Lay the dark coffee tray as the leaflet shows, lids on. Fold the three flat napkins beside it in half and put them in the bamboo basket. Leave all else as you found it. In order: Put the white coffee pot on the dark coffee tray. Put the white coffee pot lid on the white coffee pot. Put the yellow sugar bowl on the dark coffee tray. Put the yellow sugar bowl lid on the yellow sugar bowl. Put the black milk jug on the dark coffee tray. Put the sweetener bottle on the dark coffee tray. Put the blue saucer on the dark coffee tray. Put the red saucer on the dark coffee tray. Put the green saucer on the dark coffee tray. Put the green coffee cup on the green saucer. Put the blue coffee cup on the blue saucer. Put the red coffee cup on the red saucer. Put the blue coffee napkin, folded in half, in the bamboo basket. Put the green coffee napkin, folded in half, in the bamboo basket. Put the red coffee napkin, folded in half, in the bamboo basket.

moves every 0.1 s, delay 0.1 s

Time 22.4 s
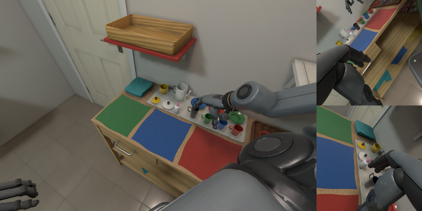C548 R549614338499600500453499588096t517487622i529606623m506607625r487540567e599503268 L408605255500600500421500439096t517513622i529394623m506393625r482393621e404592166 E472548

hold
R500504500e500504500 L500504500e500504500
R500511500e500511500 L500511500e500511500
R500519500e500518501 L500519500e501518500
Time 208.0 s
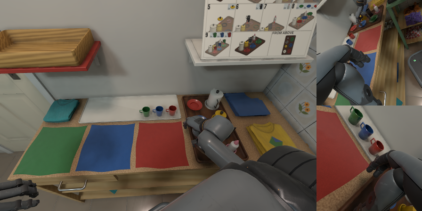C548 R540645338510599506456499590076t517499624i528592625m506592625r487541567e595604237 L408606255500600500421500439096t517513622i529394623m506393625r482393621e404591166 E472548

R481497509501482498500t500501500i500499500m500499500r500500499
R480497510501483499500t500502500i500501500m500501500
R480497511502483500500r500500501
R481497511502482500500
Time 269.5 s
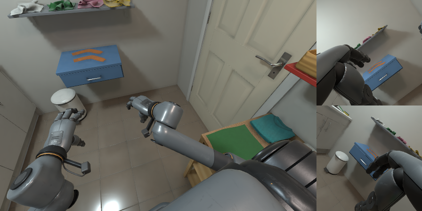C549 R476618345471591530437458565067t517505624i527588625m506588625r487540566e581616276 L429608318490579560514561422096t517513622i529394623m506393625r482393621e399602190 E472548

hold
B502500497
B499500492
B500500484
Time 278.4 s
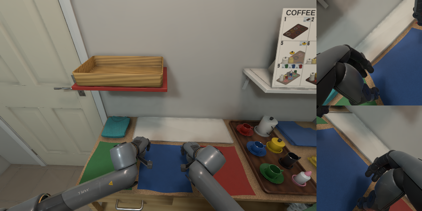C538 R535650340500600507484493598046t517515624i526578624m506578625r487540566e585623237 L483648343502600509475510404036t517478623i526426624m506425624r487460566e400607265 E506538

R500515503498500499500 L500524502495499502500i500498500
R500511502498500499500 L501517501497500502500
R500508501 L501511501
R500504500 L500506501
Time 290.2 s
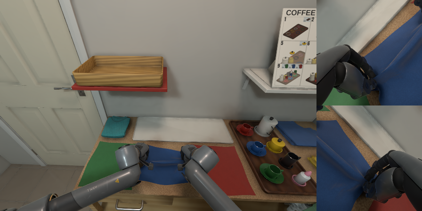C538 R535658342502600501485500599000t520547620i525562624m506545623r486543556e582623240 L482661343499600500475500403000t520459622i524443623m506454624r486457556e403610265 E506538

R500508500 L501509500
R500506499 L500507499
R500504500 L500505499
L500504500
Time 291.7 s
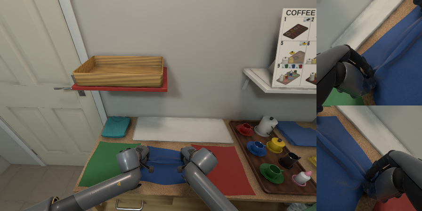C538 R535662342502600501485499599000t521547620i525562624m506544623r486543556e582624239 L482665343499600501475501403000t520457621i524442624m506460621r486457556e404611264 E506538

hold
L499503500
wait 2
Lt500481491i499511496m500505496
Lt499491496i500505498m500496500r500501502
Lt498509501i501493500m500478504r500501505
Lt497522503i501485501m500468504r500502509
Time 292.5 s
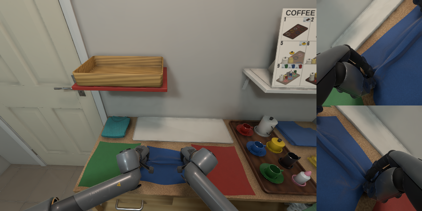C538 R535662342502600501485499599000t521547620i525562624m506544623r486543556e582624239 L482665343499600501475501403000t520456621i525442624m506460621r486458556e404612264 E506538

Lt496527503i501484501m500469504r500501508
Lt497523502i501484501m500478501
Lt498518500i501490500m500488500
Lt499515500i501493500m500497500r500500501
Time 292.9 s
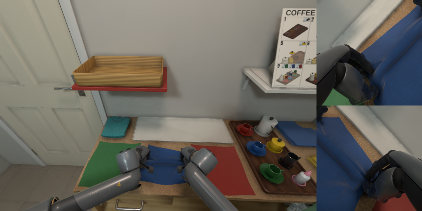C538 R535662342502600501485499599000t521547620i525562624m506544623r486543556e582624239 L482665343499600502475501403031t517475623i526427624m506427624r487459566e404612264 E506538

Lt499513500m500502500
Lt499504501m500500501
Lt500490500i500502500m500502500r500500499
Lt501479497i499508499m500506498r500500497
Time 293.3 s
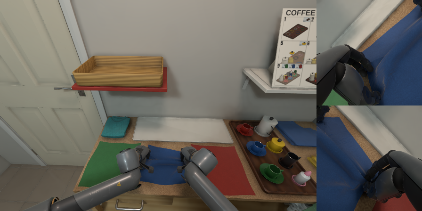C538 R535662342502600501485499599000t521547620i525562624m506544623r486543556e582624239 L482665343499600501475501403043t517483623i526423624m506424625r487459566e404612264 E506538

Lt503470493i499513498m500511496
Li499511498m500509497r500500497
L500501501t501491498i500506499m500504499r500500497
Lt499504503i500502501m500500502
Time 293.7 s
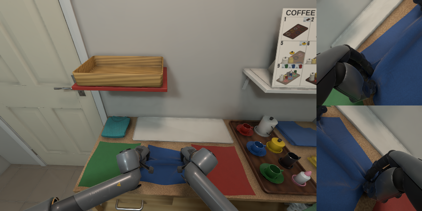C538 R535662342502600501485499599000t521547620i525562624m506544623r486543556e582624239 L482665343499600501475501403007t519457618i525433623m506433621r487459563e404612264 E506538

Lt499509504i500500501m500498502r500500497
Lt499508504
Lt499506502i500500501m500500501r500500497
Lt499504502i500499501m500500501r500499499
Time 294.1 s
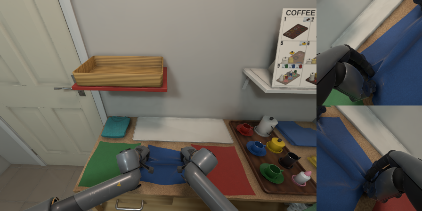C538 R535662342502600501485499599000t521547620i525562624m506544623r486543556e582624239 L482665343499600502475501403012t518462621i525434623m506433623r487459560e404612264 E506538

Lt499503501r500499500
Lr500500502
Lr500500503
Lt500503501r500501503
Lr500500503
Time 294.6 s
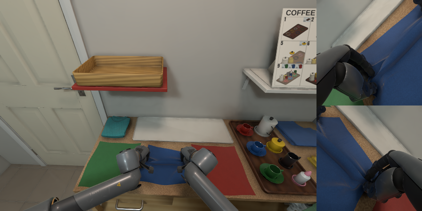C538 R535662342502600501485499599000t521547620i525562624m506544623r486543556e582624239 L482665343499600502475501403015t517465622i525435624m506433624r487459560e404612264 E506538

hold
Lr500500502
hold
Lr500501502
Lt500504501
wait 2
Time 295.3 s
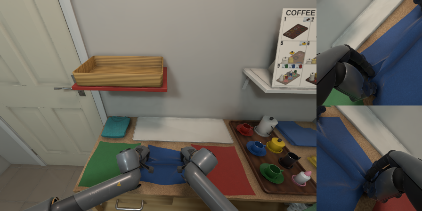C538 R535662342502600501485499599000t521547620i525562624m506544623r486543556e582624239 L482665343499600501475501403015t517465623i525435624m506433624r487460565e404612264 E506538

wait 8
L500499499m500499501
L500497499t499507501i500497501r500500501
L500495500t499509500i500496500m500498500
L500493501t500508500r500500501
L501493501i500498500
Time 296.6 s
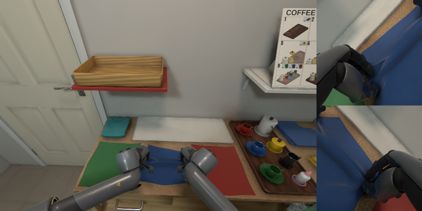C538 R535662342502600501485499599000t521547620i525562624m506544623r486543556e582624239 L482664343499600501475501403023t517471623i525432625m506431625r487460566e404611264 E506538

L503494502
L504497503
L505500503
L504503502
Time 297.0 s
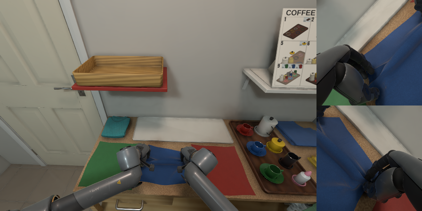C538 R535662342502600501485499599000t521547620i525562624m506544623r486543556e582624239 L483662344499600501475501403029t517476623i526430625m506430624r487460566e405611265 E506538

L503505502
L501506501
L500505500
hold
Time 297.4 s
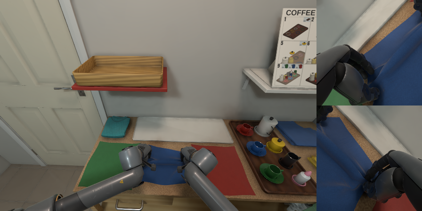C538 R535662342502600501485499599000t521547620i525562624m506544623r486543556e582624239 L484664344499600501475501403029t517476623i526430625m506430624r487460566e406612266 E506538

L500501500
hold
hold
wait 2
L500502500
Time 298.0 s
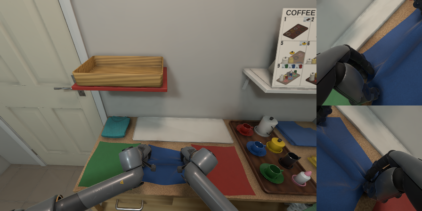C538 R535662342502600501485499599000t521547620i525562624m506544623r486543556e582624239 L484665344499600501475501403029t517476623i526430625m506430624r487460566e406612266 E506538

L500503500
L500504500
L500505499
Lm500499501
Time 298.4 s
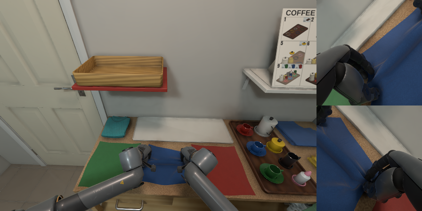C538 R535662342502600501485499599000t521547620i525562624m506544623r486543556e582624240 L484665345499600502475501403029t517476623i526430625m506431624r487460566e406612266 E506538

L499505500
Lt500501501
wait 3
Lm500498500
L499505500499500500500
hold
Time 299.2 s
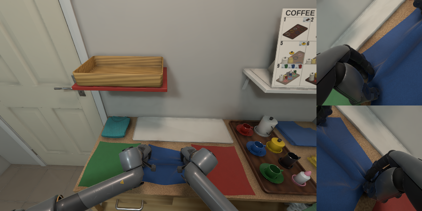C538 R535662342502600501485499599000t521547620i525562624m506544623r486543556e582624240 L484665345499600501475501403029t517476624i526430625m506430625r487460566e406612266 E506538

hold
Lt500502500
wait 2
Li500499500
L499504499499500501500
L499505499
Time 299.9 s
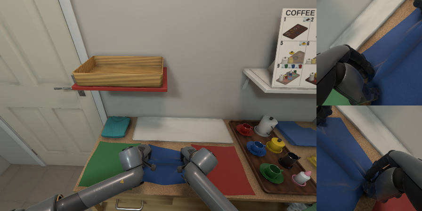C538 R535662342502600501485499599000t521547620i525562624m506544623r486543556e582624239 L484665345499600501475500403030t517476623i526431625m506430624r487460566e406612266 E506538

L499505500499500501500
Lm500500501
hold
Li500498501
L499505499
hold
L499505499498500500500
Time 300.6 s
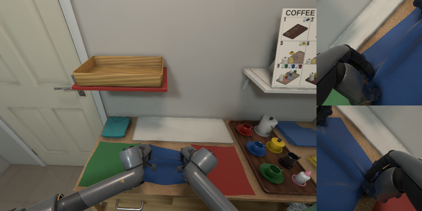C538 R535662342502600501485499599000t521547620i525562624m506544623r486543556e582624240 L484665345498600500475500403030t517477624i526431625m506430625r487460566e407612267 E506538

Lt500499500
hold
Li500497500
Lt500495500i500505500m500505500
Lt500495500
Lt500495500m500505500
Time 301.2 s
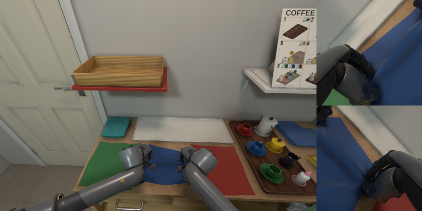C538 R535662342502600501485499599000t521547620i525562624m506544623r486543556e582624239 L484665345499600500475499403028t517476624i526431625m506430625r487460566e407612267 E506538

Lt500496500i499507500m500506500
Lt500496500i500502500m500505500
Lt500496500m500505500
Lt500495500i500501499m500506500
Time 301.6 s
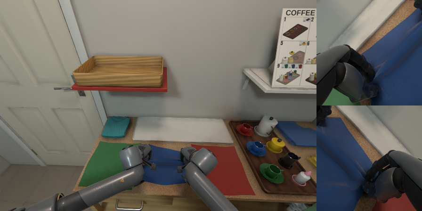C538 R535662342502600501485499599000t521547620i525562624m506544623r486543556e582624239 L484665345499600500475500403018t517470624i525433626m506437625r487460566e407612267 E506538

Lt500495500m500506500
Lt500495500m500506500
Lt500495500m500501500
Lt500495500
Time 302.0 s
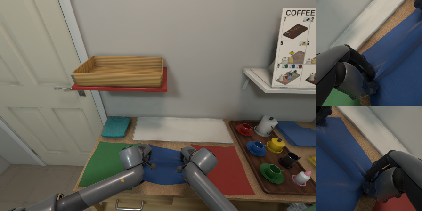C538 R535662342502600501485499599000t521547620i525562624m506544623r486543556e582624239 L484665345499600500475500403010t517465624i525433625m506443625r487460566e407612267 E506538

Lt500495500
Lt500495500
Lt500494500
Lt500493499
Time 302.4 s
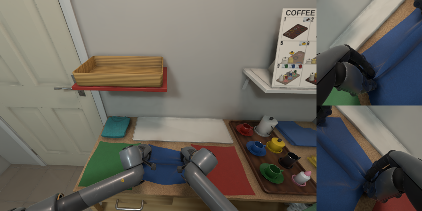C538 R535662342502600501485499599000t521547620i525562624m506544623r486543556e582624239 L484665345499600500475499403006t517460624i525433625m506442625r487460566e407612267 E506538

Lt501488495i499507498m500507497r500500499
Lt503478490i499513496m500513494r500500497
Lt504472485i499515495m500517492
Lt504475487m500515493r500500497
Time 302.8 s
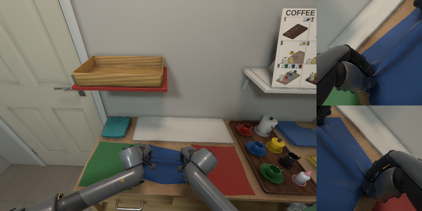C538 R535662342502600501485499599000t521547620i525562624m506544623r486543556e582624239 L484665345499600499475499403000t517454623i525437624m506443624r487460565e407612267 E506538

L499505498r500500497
Lt503477488r500500497
Lr500500497
Lr500500497
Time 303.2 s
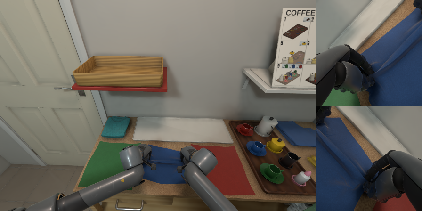C538 R535662342502600501485499599000t521547620i525562624m506544623r486543556e582624239 L484665345499600499475499403000t518452622i525438624m506444624r487460561e407612267 E506538

hold
L499506498r500499498
hold
L499505498r500499499
Lr500499499
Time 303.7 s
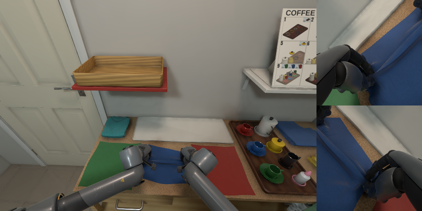C538 R535662342502600501485499599000t521547620i525562624m506544623r486543556e582624239 L484665345499600499475499403000t518452622i525438624m506444624r487458557e407612267 E506538

Lr500499499
Lr500499499
Lr500499499
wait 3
R500498500 L499503498
R500495500 L499500497
R501490501 L498494497500500500500
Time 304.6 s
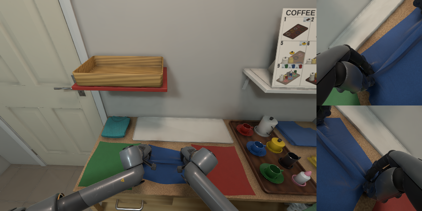C538 R535661342502600501485499599000t521547620i525562624m506544623r486543556e582624239 L484665345499600499475499403000t518452622i525438624m506444624r486457556e407612267 E506538

R501487501501499501500 L498488498501500500500
R501483501 L499482499
R501480501501499501500 L499479499501500499500
R501477502 L499477499502500499500
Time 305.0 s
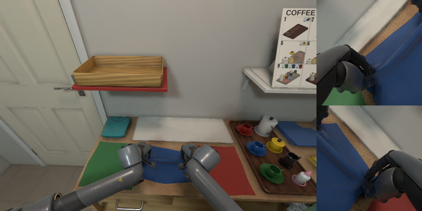C538 R535655342501600502484498599000t521547620i525562624m506544623r486543556e583623240 L484659344499600500475500403000t518452622i525438624m506444624r486457556e406611266 E506538

R501477501500500501500 L499476498
R501477500500500501500 L498475499501500500500
R501477500 L499476500
R501477501501500500500 L500477500501500500500e496493506
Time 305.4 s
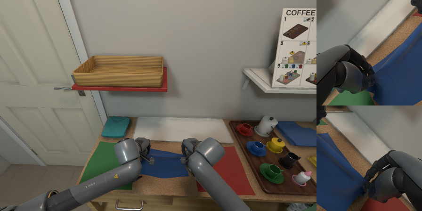C538 R535645342500600503483497599000t521547620i525563624m506544623r486543556e584623242 L483649343500600502475502403000t518452622i525438624m506444624r486457556e404610267 E506538

R501477501 L499476500
R501477500501500500500 L499476500
R500477500 L499476500
R500477500 L499477500501500500500
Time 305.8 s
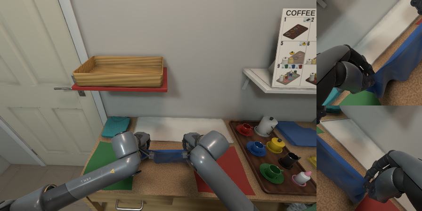C538 R535635342499600504483496598000t521547620i525563624m506544623r486543556e584622245 L484639343500600503475503403000t518452622i525438624m506444624r486457556e402607269 E506538

R501479500501500500500 L499479500
R501484500 L500484500
R501489500 L500488500
hold
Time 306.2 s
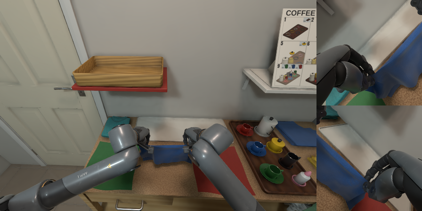C538 R535627342499600505483495598000t521547620i525563624m506544623r486543556e584621248 L484631343500600504475504403000t518452622i525438624m506444624r486457556e402606272 E506538

R501499501
hold
hold
hold
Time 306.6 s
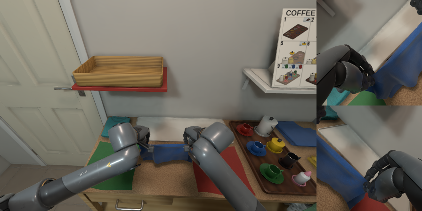C538 R535626342499600505483495598000t521547620i525563624m506544623r486543556e584621249 L484630343500600504475504403000t518452622i525438624m506444624r486457556e402606272 E506538

hold
hold
hold
hold
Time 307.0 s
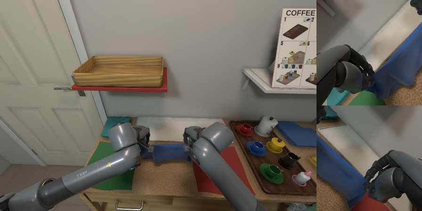C538 R535626342499600505483495598000t521547620i525563624m506544623r486543556e584621249 L484630343500600504475504403000t518452622i525438624m506444624r486457556e402606272 E506538

hold
hold
hold
hold
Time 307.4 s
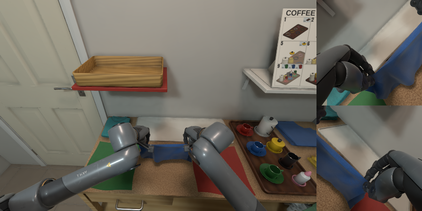C538 R535626342499600505483495598000t521547620i525563624m506544623r486543556e584621249 L484630343500600504475504403000t518452622i525438624m506444624r486457556e402606272 E506538

hold
hold
hold
hold
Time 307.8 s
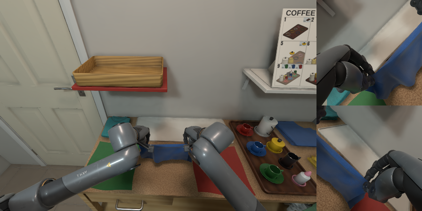C538 R535626342499600505483495598000t521547620i525563624m506544623r486543556e584621249 L484630343500600504475504403000t518452622i525438624m506444624r486457556e402606272 E506538

hold
hold
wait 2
R498494500501500500500 L496491502502499499500
R494486501502500501500 L492482503503499498500
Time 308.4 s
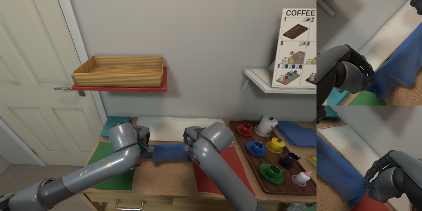C538 R535626342499600505483495598000t521547620i525563624m506544623r486543556e584621249 L483629343500600504475504403000t518452622i525438624m506444624r486457556e402606272 E506538

R488477502503501501500 L487474503504500498500
R484469504505501501500 L483469503505500498500
R480464505506500500500 L480464504506500498500e484486496
R479462505506500501500 L479462504506500498500e483484496
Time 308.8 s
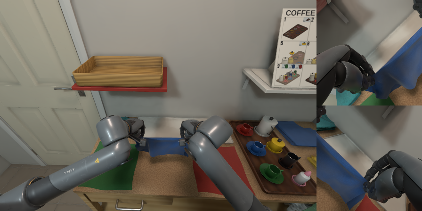C538 R528613344498599513483487598000t521547620i525563624m506544623r486543556e580620256 L477615345504599513476513404000t518452622i525438624m506444624r486457556e397601270 E506538

R478462505507500501500 L478462505506500499500
R477461505507500501500 L477462505507500499500
R476462505506500501500e487488529 L476463505507500499500
R475463506506500501500 L475463505506500498500
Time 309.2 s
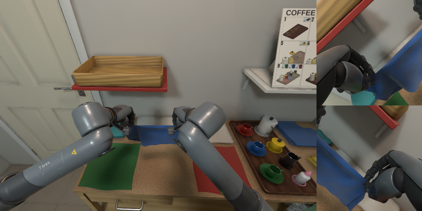C538 R519598346496598521484479596000t521547620i525563624m506544623r486543556e576617265 L469600347506598521476522405000t518452622i525438624m506444624r486457556e392597268 E506538

R475464506506500501500 L475464505506500498500e499503492
R475464506506500501500 L475464505506499499500e514520496
R476463506506500501500 L475464505506499499500e515519500
R477464506506500501500e493475529 L475465506506500499500e505505502
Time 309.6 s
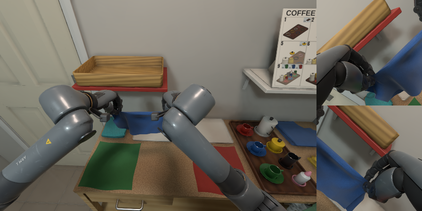C538 R509583349495595530484470594000t521547620i525563624m506543622r486543556e569611277 L458585350508595530477531408000t518452622i525439624m506444624r486457556e392599265 E506538

R476464506506500501500e495472529 L475465506506500499500
R477464507506500501500e495470527 L476464506505500499500
R478464507506500501500e495469525 L477463507505500499500
R480463508506500501500e492469522 L479463507506500498500
